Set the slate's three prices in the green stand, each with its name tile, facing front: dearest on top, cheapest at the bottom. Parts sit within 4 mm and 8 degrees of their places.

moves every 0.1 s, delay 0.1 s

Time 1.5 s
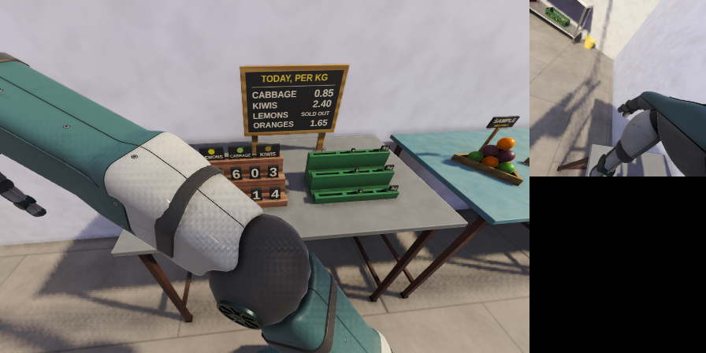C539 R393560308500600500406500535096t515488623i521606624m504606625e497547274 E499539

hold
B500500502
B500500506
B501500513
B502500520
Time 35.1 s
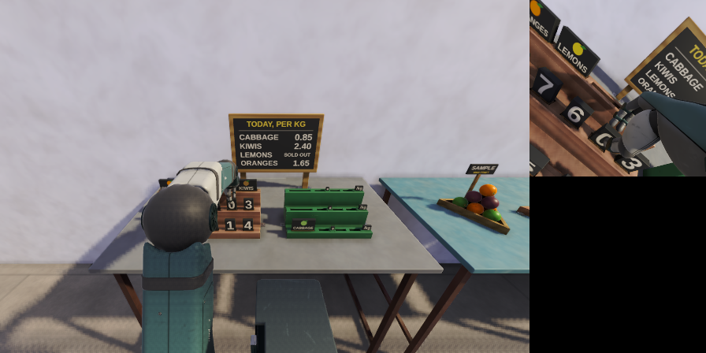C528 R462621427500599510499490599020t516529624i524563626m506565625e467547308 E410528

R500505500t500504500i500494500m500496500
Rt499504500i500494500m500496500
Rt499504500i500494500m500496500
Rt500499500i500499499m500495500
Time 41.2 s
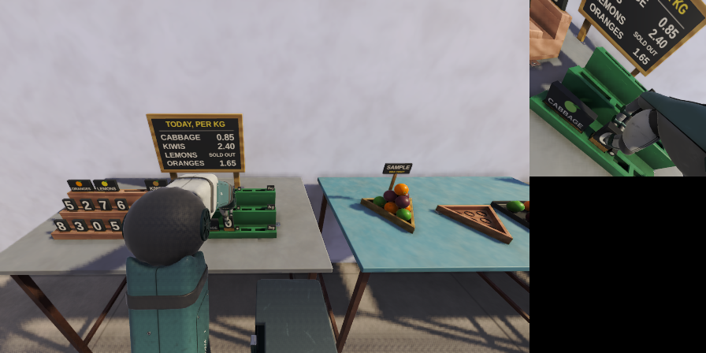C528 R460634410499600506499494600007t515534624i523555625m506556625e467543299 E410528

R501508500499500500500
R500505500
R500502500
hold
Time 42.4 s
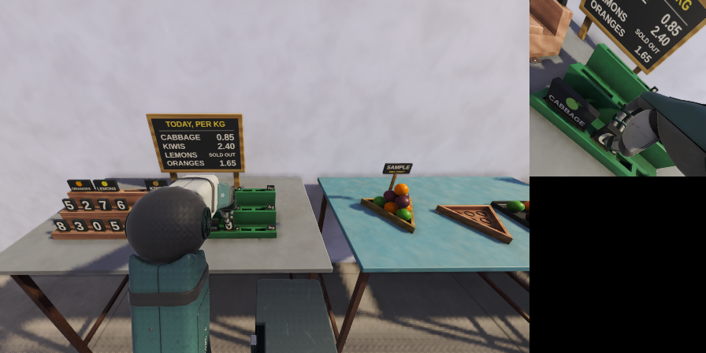C528 R461635410499600505499495600016t515529625i524560625m506560625e467544301 E410528

R500478500501500500500t500496500
R501476498502500500500
R502478495503500499500
R504485492504500499500
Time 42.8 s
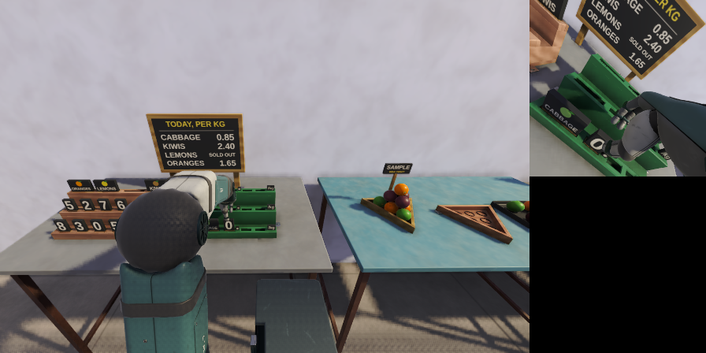C528 R461626410499600507499493600032t515523625i524570625m506570625e467542297 E410528

R504492491503500499500
R503497494
hold
hold
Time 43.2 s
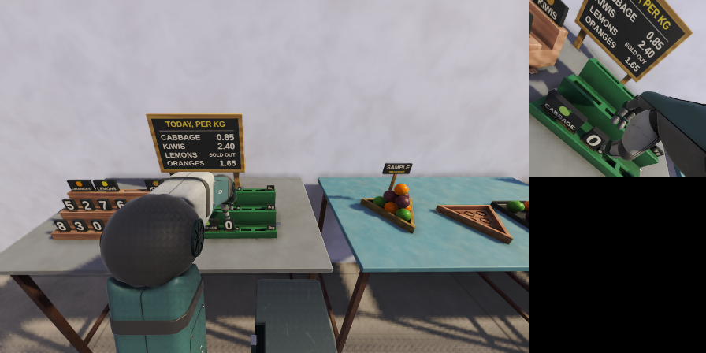C528 R462623407500599510499490599032t515523625i524570625m506570625e468541291 E410528

hold
hold
B503500500
B510500500
B517500500
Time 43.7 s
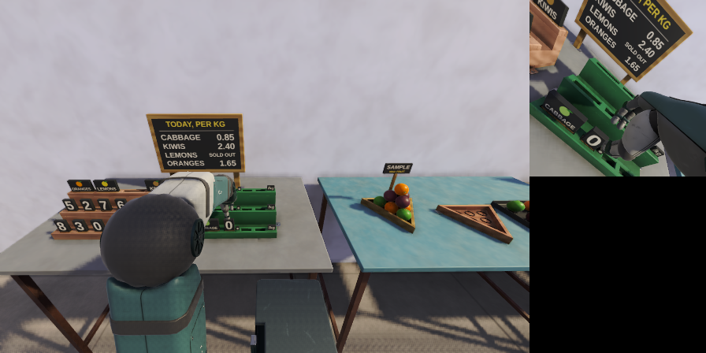C528 R462623407500599510499490599032t515523625i524570625m506570625e468541291 E410528

B523500500
B530500500
B536500500
B542500500
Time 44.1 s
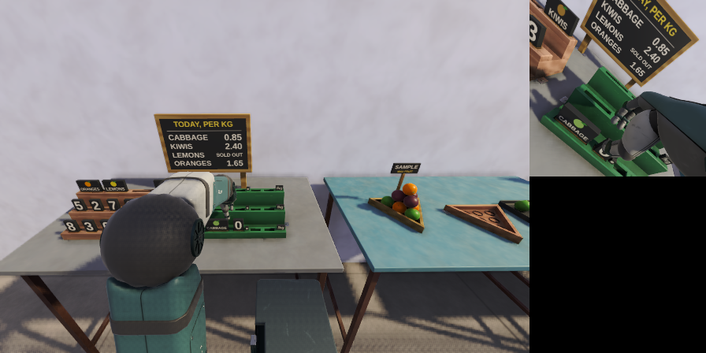C528 R462623407500599510499490599032t515523625i524570625m506570625e469541291 E410528

B547500500
B552500500
B557500501
B561500501
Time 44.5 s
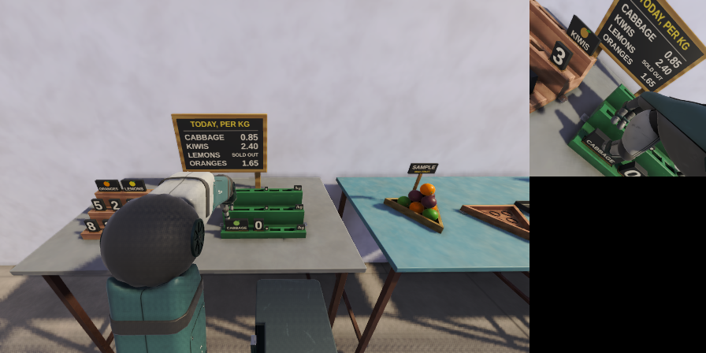C528 R462623407500599510499490599032t515523625i524570625m506570625e470541291 E410528

R499499500 B564500500
B567500500
B569500500
B571500500
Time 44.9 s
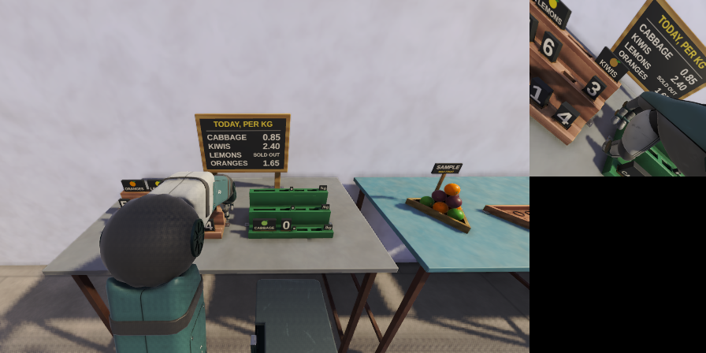C528 R462622407500599510499490599032t515523625i524570625m506570625e471541291 E410528

B572500500
B572500500
B571500500
B570500500
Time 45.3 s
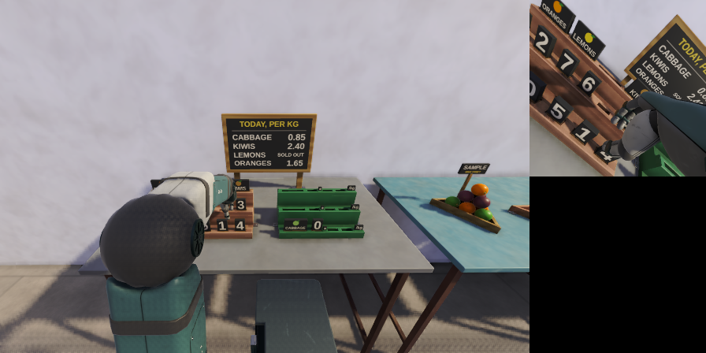C528 R462622407500599510499490599032t515523625i524570625m506570625e471541291 E410528

B569500500
B566500501
B564500501
B560500500
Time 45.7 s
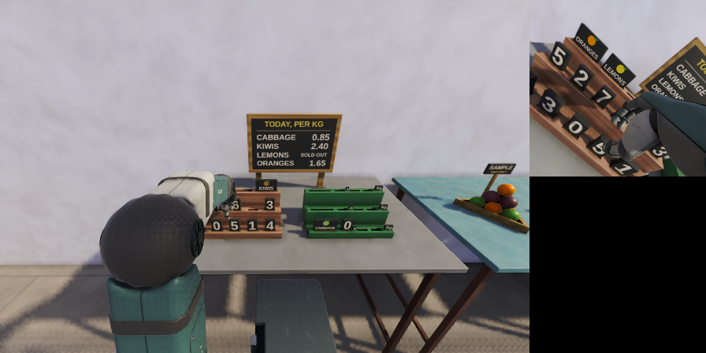C528 R462622407500599510499490599032t515523625i524570625m506570625e471541291 E410528

B556500500
B551500500
B545500500
B540500500
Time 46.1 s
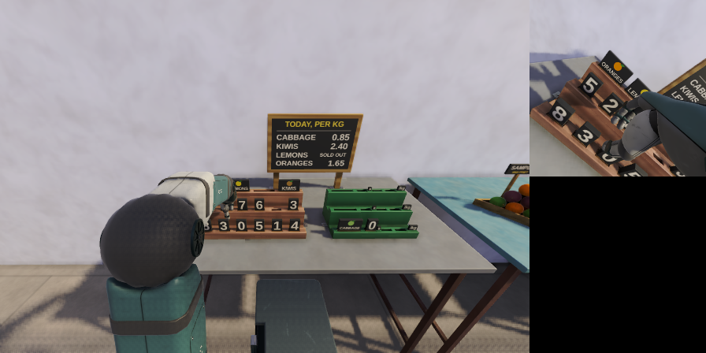C528 R462623407500599510499490599032t515523625i524570625m506570625e470541291 E410528

B535500500
B529500500
B521500500
B514500500
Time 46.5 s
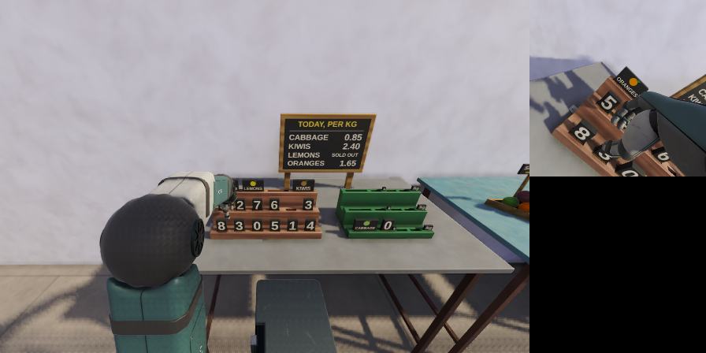C528 R462623407500599510499490599032t515523625i524570625m506570625e469541291 E410528

B508500500
hold
hold
hold
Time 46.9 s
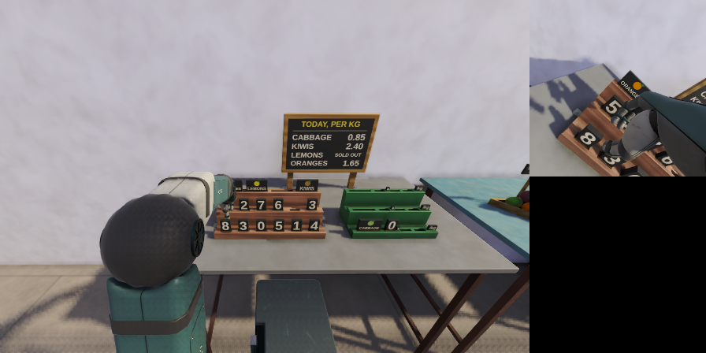C528 R462622407500599510499490599032t515523625i524570625m506570625e468541291 E410528

hold
hold
hold
R493513502500500501500t500506500i500496500m500496500
R486526504500500502500
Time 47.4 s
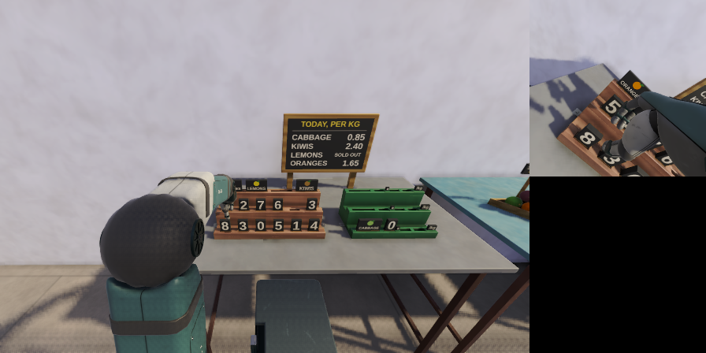C528 R462622407500599510499490599032t515523625i524570625m506570625e467541291 E410528

R488529505500500502500t500506499i500495500m500496500
R492525503t500505500i500495500m500496500
R496517501t500504500i500495500m500496500
R498510501t500503500i500495500m500496500
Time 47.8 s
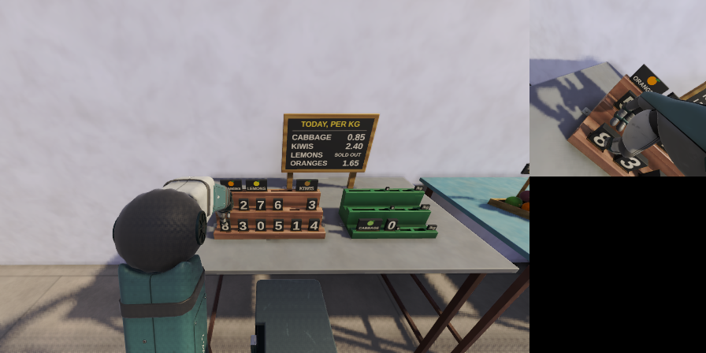C528 R458634409497599510499490599021t515530624i524565625m506566625e467543297 E410528

Rt500504500i500495500m500496500
R500501500500500500500t500504500i500495500m500496500
Rt500504500i500495500m500496500
Rt500500499i500499500m500496500
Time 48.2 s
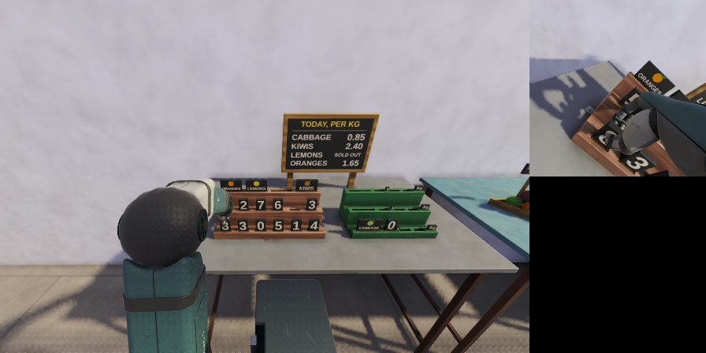C528 R457636409497599510499490599011t515534625i524559626m506561625e466543299 E410528

Rt500500499m500496500
Rt500505499i500497499m500499500
Rt501512497i499494498m500498498
Rt502517495i499492497m500496497
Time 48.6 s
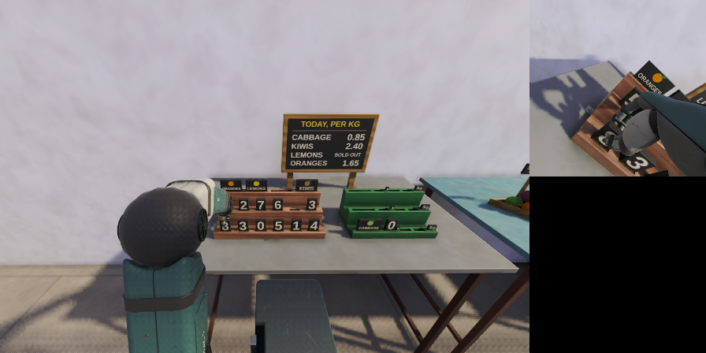C528 R457636409497599510499490599010t515533624i524558626m506558625e466543299 E410528

Rt502517494i498492497m500494496
Ri498491497
R500498500m499494497
R500490500
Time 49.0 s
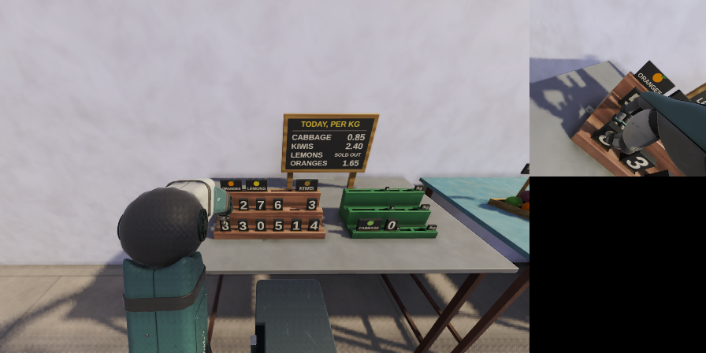C528 R457636409497599510499490599007t515536624i524558625m507558624e466543299 E410528

R500481500
R500474500
R500469501499500500500
R500467501498500500500
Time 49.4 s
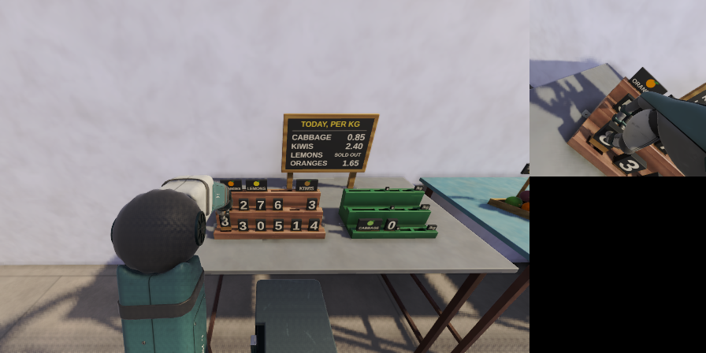C528 R457629409497599510499490599007t515536624i524557626m506558624e467542295 E410528

R500468502498500500500
R499475503498500500500
R499483503
R499491503
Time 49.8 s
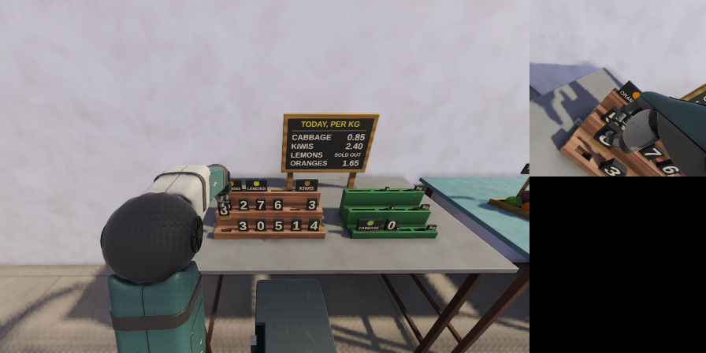C528 R457616410497600507499492600007t515536624i524557626m506558624e467541293 E410528

R500497501
hold
hold
hold
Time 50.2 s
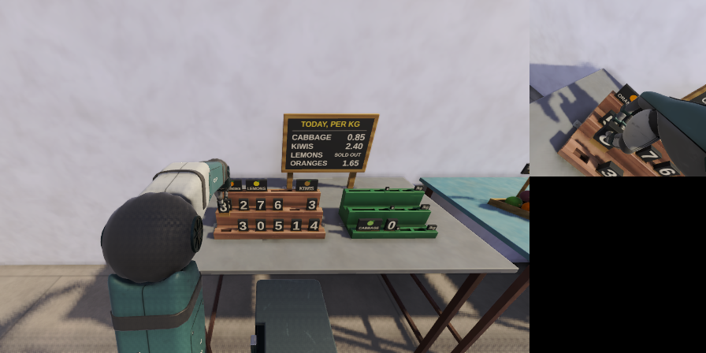C528 R457614410497600507499493600007t515536624i524557626m506558624e467541292 E410528

B497500500
B492500500
B485500500
B479500500
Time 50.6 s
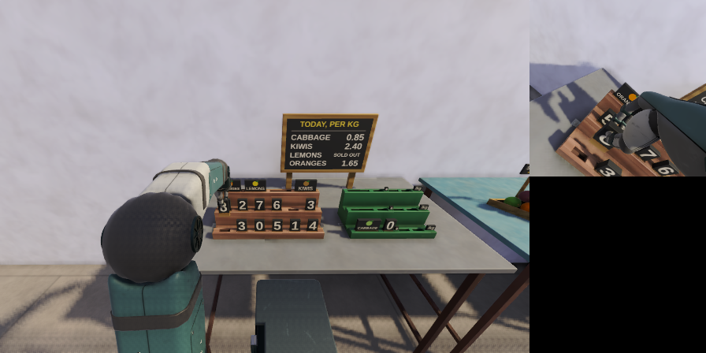C528 R457614410497600507499493600007t515536624i524557626m506558624e466541293 E410528

B473500500
B468500500
B463500501
B458500501
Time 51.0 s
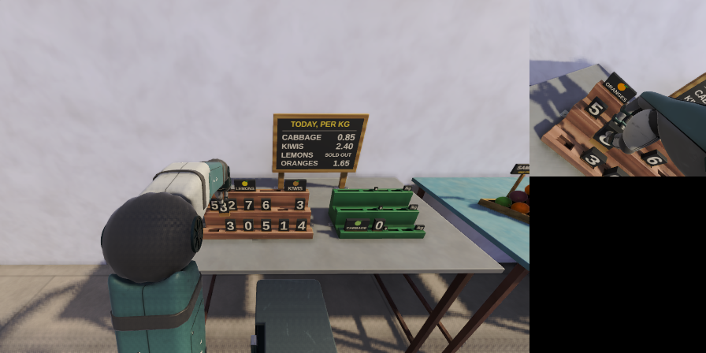C528 R457614410497600507499493600007t515536624i524557626m506558624e465541292 E410528

B453500501
B448500500
B444500500
B440500500
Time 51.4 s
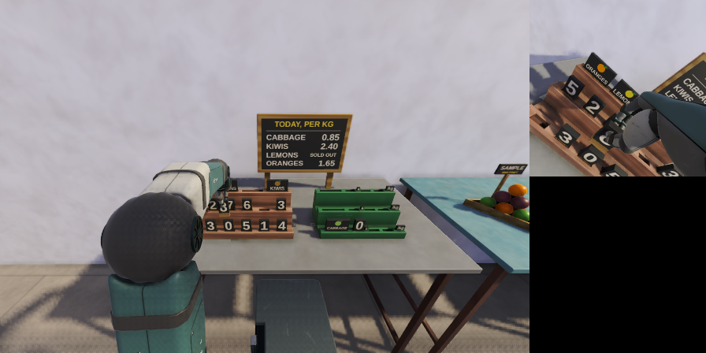C528 R457614410497600507499493600007t515536624i524557626m506558624e464541292 E410528

B437500501
B434500501
B432500501
B430500501
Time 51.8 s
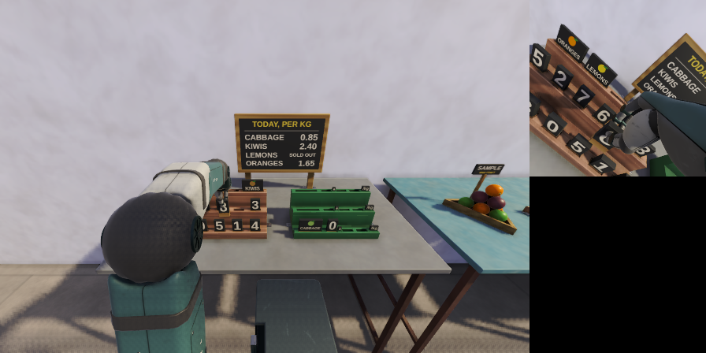C528 R457614410497600507499493600007t515536624i524557626m506558624e463541292 E410528

B429500501
B427500500
B427500500
B427500501
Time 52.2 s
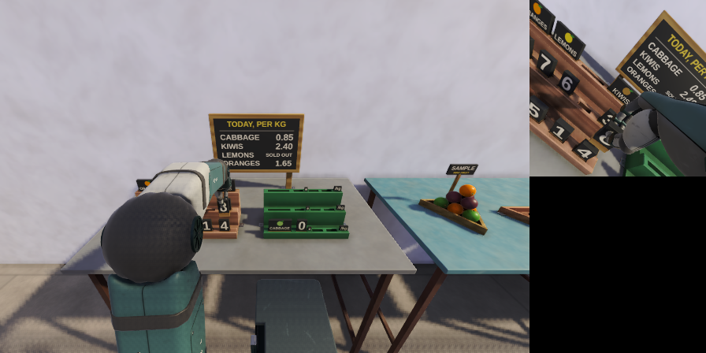C528 R457614410497600507499493600007t515536624i524557626m506558624e463541292 E410528

Rt502515495i498490496m500494498 B428500501
B429500501
B430500501
B432500501
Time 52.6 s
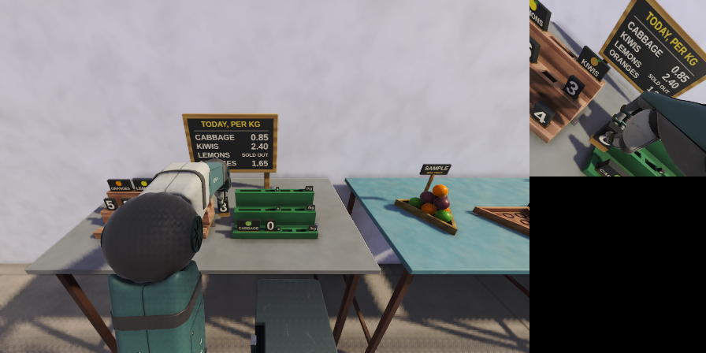C528 R457614410497600507499493600007t515536624i524557625m507558625e463541292 E410528

B435500500
B438500500
B441500500
B445500501
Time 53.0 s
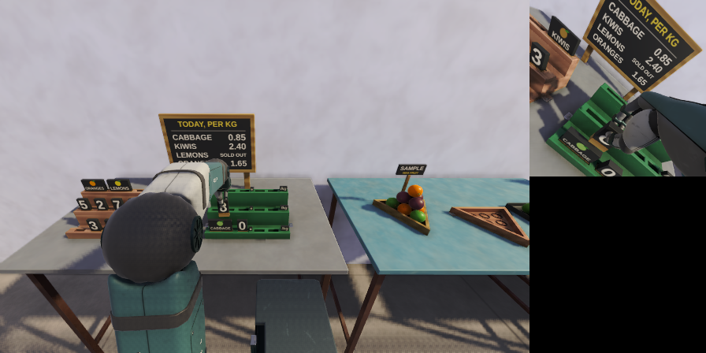C528 R457614410497600507499493600007t515536624i524557625m507558625e463541292 E410528

B449500501
B454500501
B459500500
B464500500
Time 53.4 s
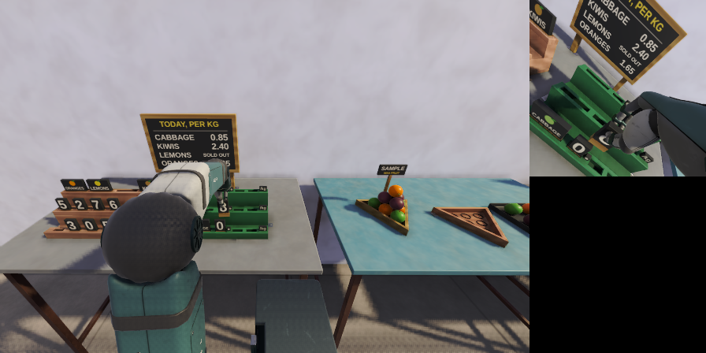C528 R457614410497600507499493600007t515536624i524557625m507558625e464541292 E410528

B470500500
B475500500
B481500500
B487500500
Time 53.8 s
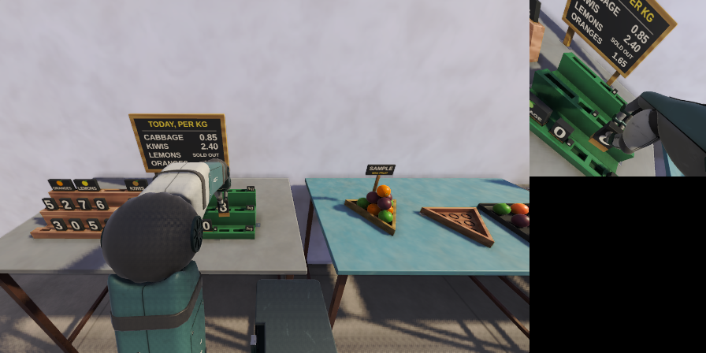C528 R457614410497600507499493600007t515536624i524557625m507558625e465541292 E410528

B493500500
hold
hold
Rt504515495
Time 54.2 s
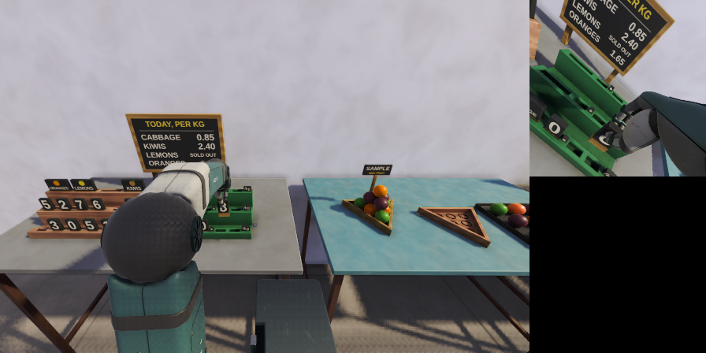C528 R457614410497600507499493600007t515536624i524557625m507558625e467541293 E410528

hold
hold
hold
R495510498500501502500
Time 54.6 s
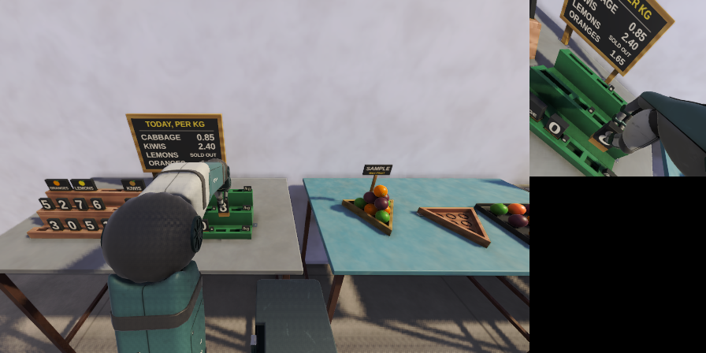C528 R457614410497600507499493600007t515536624i524557625m507558625e467541293 E410528

R490520497500502503500
R490528498500502503500
R492531498500501503500
R495527499
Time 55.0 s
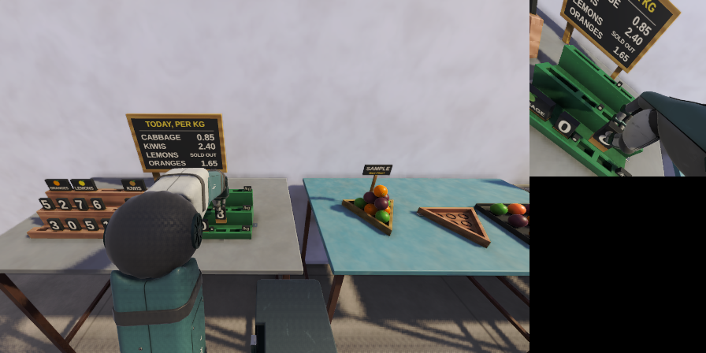C528 R454623409493600507502493600007t515536624i524557625m507558625e466542294 E410528

R498521499
R500515500
R500511500
R500509500
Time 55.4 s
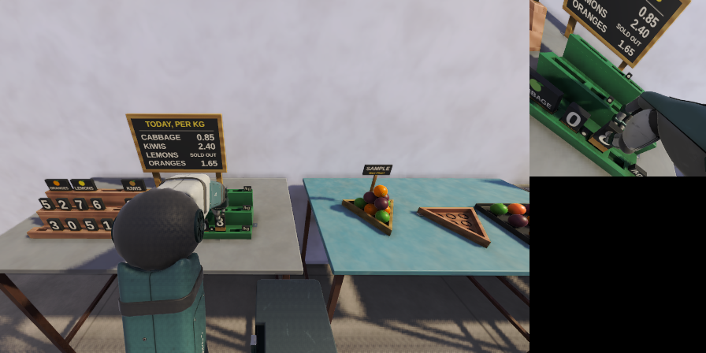C528 R453632409492599507502493600007t515536624i524557625m507558625e466543297 E410528

R500509500
R500509500
R499508500
R499505500
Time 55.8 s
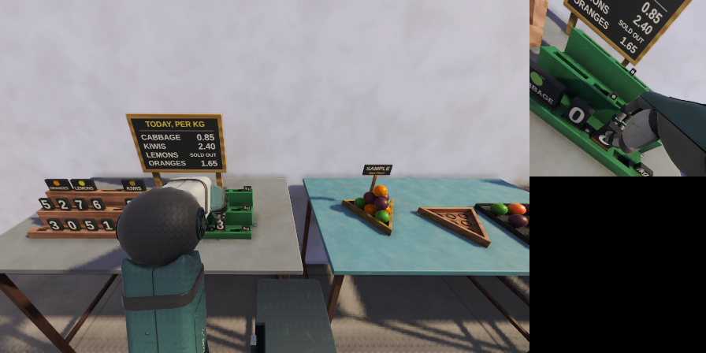C528 R452636409492599507502493600007t516536624i524557625m507558625e465543299 E410528

hold
hold
Rt501508498i499495499m500497499
R501500500t499500500i500499500m500499500
Rt500498500i500502500m500502500
